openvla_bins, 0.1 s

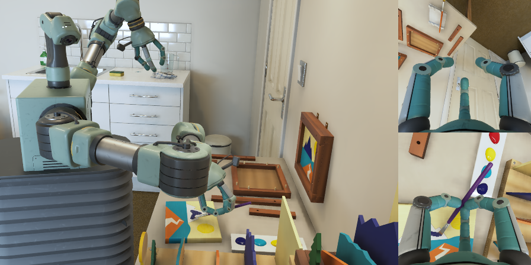R 75 222 1025, 45 88 14, -29 29 -91, 4, tips 0 -15 132, 7 4 131, -6 4 132. L -170 -253 1394, 33 83 45, -85 5 53, 47, tips 0 32 147, 27 -16 146, -27 -16 146. Base. Camera 593, 4 -95 -31

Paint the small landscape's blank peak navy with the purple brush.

127 126 134 128 128 128 0 128 128 128 128 128 128 128 128 128 128 128 128 128 128 128 85 128 128 128 128 128 128 128 128 128 128 128 128
